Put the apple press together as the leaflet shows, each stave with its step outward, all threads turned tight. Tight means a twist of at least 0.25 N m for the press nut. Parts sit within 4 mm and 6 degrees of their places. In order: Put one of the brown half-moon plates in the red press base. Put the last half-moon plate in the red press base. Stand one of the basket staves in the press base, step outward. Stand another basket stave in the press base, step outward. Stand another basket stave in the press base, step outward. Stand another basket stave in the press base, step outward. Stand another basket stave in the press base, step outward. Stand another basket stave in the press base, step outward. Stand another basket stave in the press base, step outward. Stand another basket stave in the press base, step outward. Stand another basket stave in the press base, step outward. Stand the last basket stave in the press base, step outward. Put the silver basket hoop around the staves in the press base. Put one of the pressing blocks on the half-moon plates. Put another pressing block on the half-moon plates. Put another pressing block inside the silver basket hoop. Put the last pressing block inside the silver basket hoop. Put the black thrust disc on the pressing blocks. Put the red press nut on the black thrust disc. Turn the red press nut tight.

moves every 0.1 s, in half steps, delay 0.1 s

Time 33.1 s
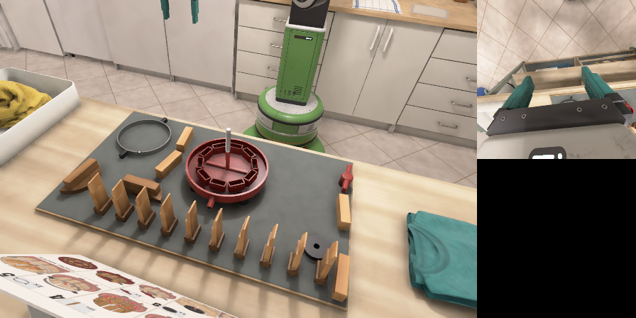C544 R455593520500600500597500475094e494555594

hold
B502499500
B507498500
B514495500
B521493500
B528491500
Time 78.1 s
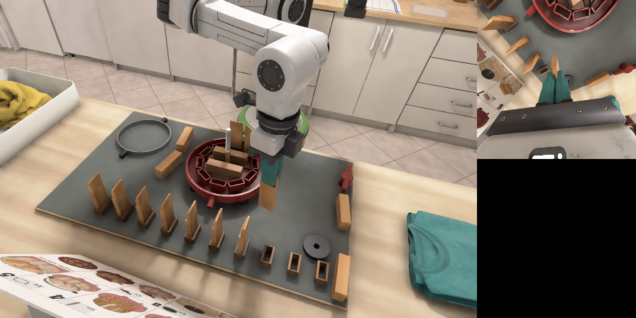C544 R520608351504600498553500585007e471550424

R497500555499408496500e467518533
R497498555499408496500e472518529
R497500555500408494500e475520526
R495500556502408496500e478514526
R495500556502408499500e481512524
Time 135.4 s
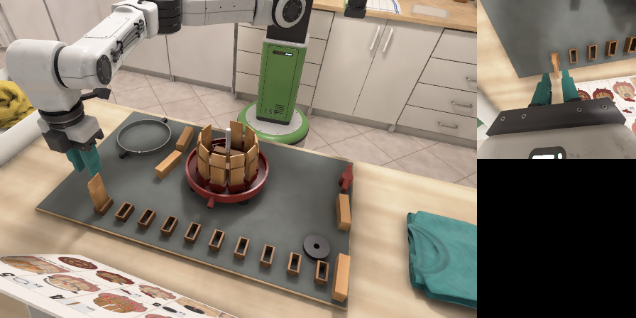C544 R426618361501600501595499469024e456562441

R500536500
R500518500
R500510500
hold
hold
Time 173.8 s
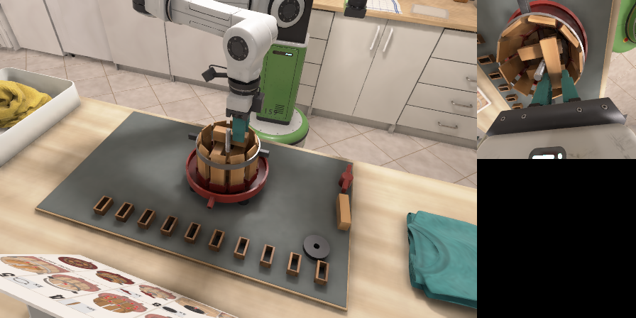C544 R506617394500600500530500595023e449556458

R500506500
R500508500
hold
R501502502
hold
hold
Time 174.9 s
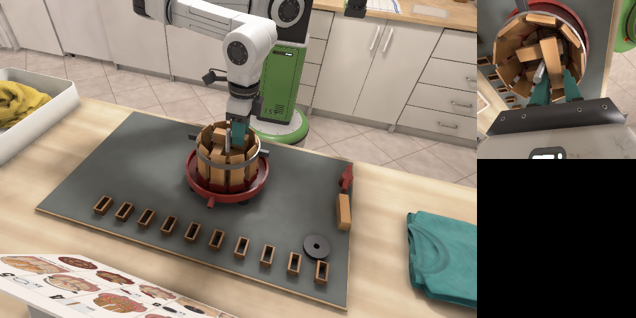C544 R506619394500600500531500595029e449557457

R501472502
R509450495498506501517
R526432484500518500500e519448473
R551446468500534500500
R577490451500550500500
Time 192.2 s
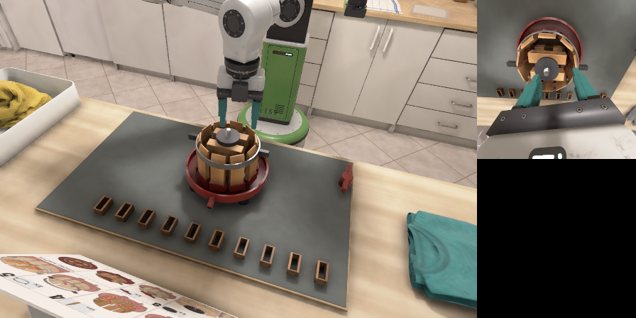C544 R507604389500600500600500493056e451547455

R624546495502514499500
R621548495502514499500
R621548495500514500500
R621548495500512500500e569520408
R624548495499512498500e577520412
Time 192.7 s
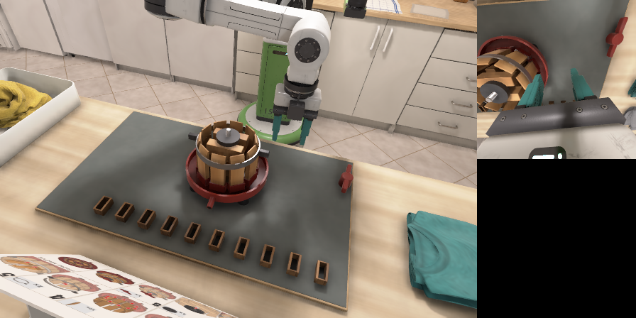C544 R541616388499600500598501480054e469550426

R622548496499514498500e584524416
R622548496499514498500
R611548496500512500500
R593550495500510500500
R566546497499508498500
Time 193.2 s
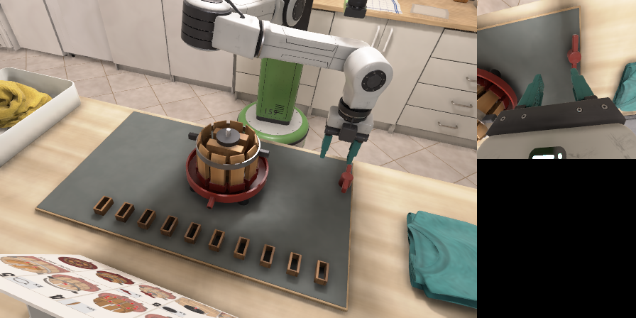C544 R570627387500600500595501470054e488557409

R536538499e530524483
R514526498e510512494
R504514499
R501506502
hold
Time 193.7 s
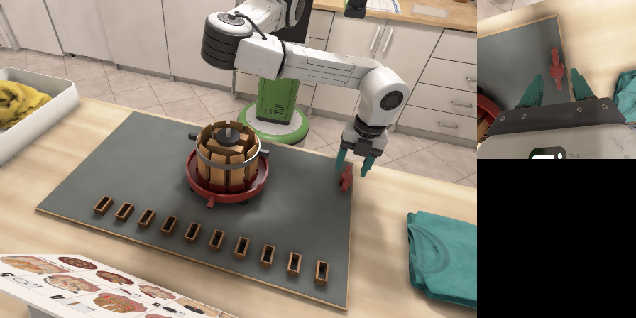C544 R579636386500600500594500466054e496562404

R500500500
hold
hold
R500512497500508500500
R500526497500514500500
R500538497
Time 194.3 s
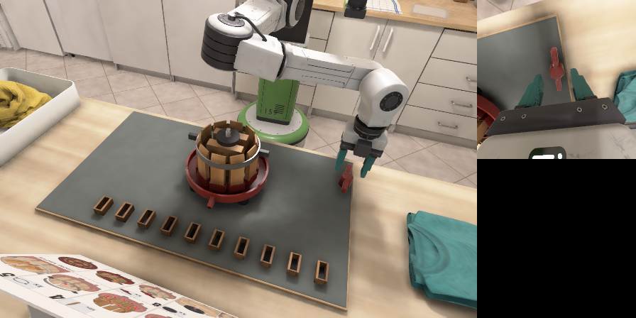C544 R579637386500600500593500464054e497563404

R499540498500504500488
R500532500
R500520500500500500460
R500508500500500500460
R500502500500500500460
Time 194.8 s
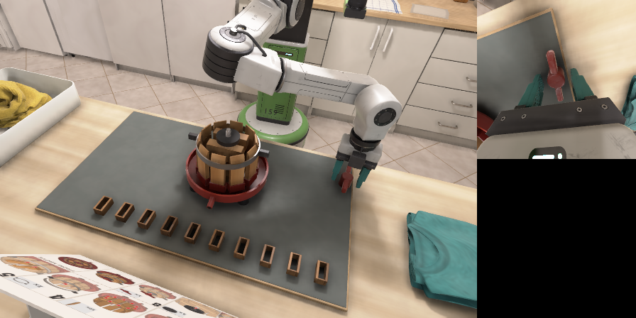C544 R579646386500600500592500460054e497569404

R500500500500500500460
R500500500500500500462
hold
R498496501
R496480501500498500500e496480501
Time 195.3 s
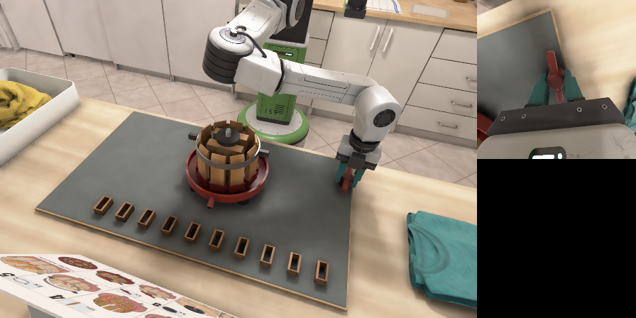C544 R579646385500600500592500460032e497570404

R487458500500494500500
R460438502500486500500
R430426504500476500500
R406424506500468500500e416442555
R393432506500462500500e410448567
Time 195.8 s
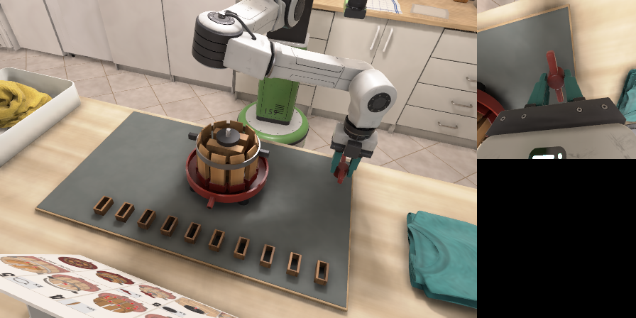C544 R571635386500600500595500469031e489561408

R386438507500460500500e411454577
R384438508500460500500
R385438506501460502500
R385438506501460502500
R385438506498460501500e441470591
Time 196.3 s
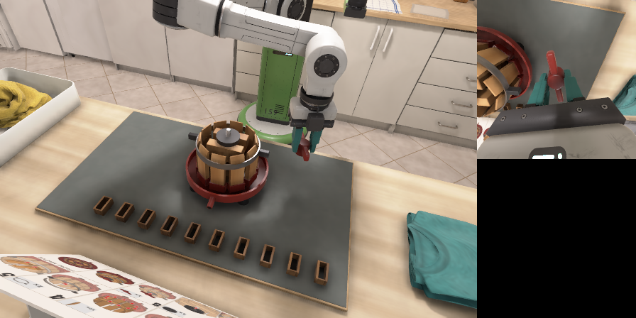C544 R542619388501600500600499504031e467550428

R386438507500460500500
R386438507501460502500
R387442506501460502500
R396458507500464500500e468500571
R413478505500468500500e475508557
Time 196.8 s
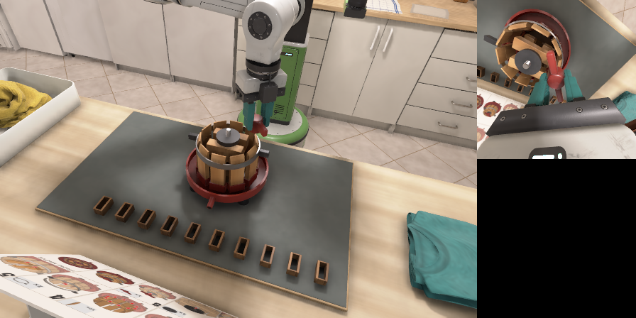C544 R512603389500600500592500540031e453546452

R444502502500480500500e486512533
R474516501498490501500
R492518499
R497510500
R500504500
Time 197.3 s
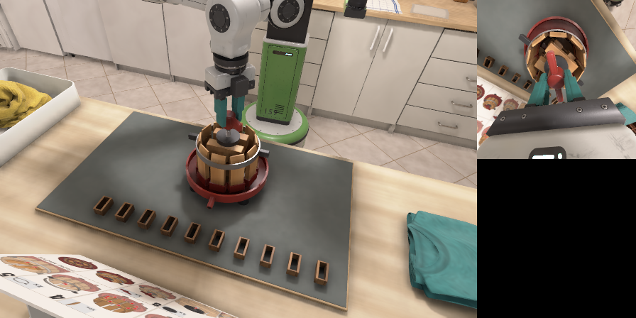C544 R499603390500600499584500554031e449549460

hold
hold
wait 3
R502500499502500499500
R502502499502500496500
R502504499
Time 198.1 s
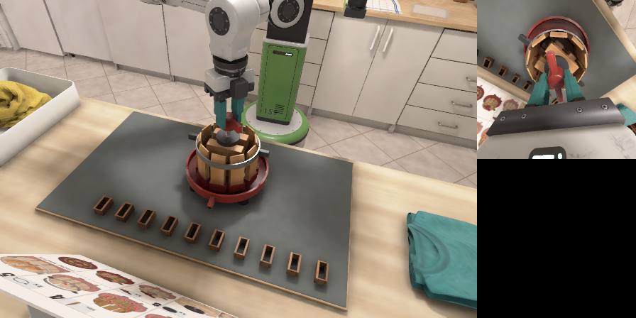C544 R499604390500600500584500554031e449549460

R501506502
R501506502
R500506500
R500506500
R500508500
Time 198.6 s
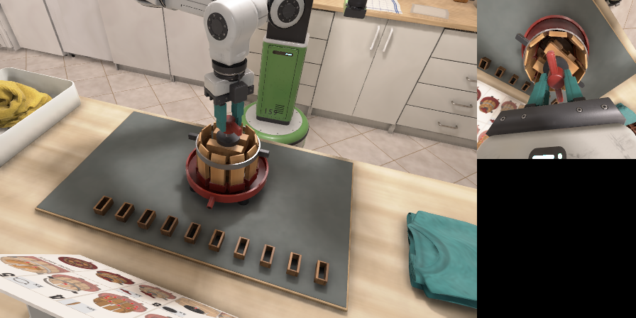C544 R499606390502600500584498554032e449551460

R500498500
hold
hold
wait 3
R498498501502546499500
R498498501503592500500e502476506
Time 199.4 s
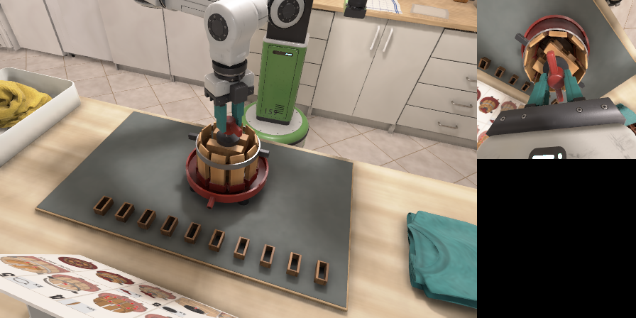C544 R499606390502600500586498551032e449551460

R500498500503614500500
R501498502504616499500e505468503
R501498502502616499500
R501498502502608499500e508468504
R501498502502568499500
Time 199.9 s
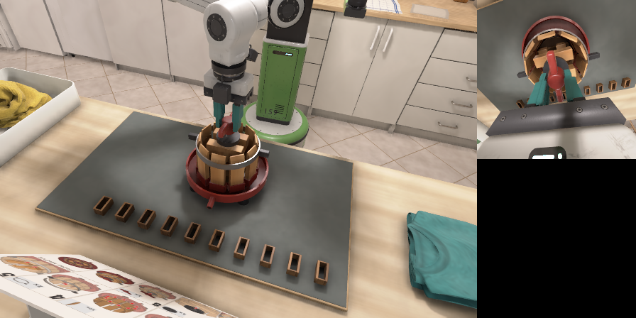C544 R499606390502600500589498454032e450545461

R503498500502526499500
hold
hold
R500498500500500500500
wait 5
R500498500
hold
R500498500500500500540
R500500500500500500540
R500500500500500500540
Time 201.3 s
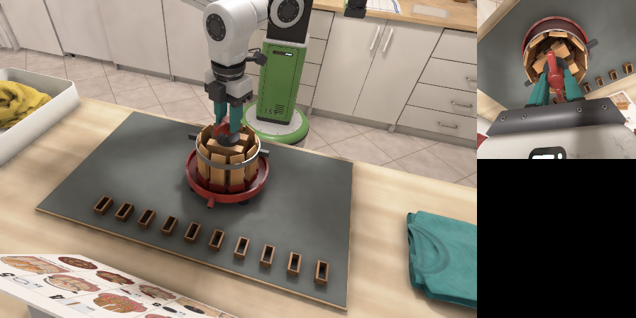C544 R499606390502600500577499436031e450542461

R500500500500500500540
R500500500500500500540
R500498500500500500540
R501498502500500500538
hold
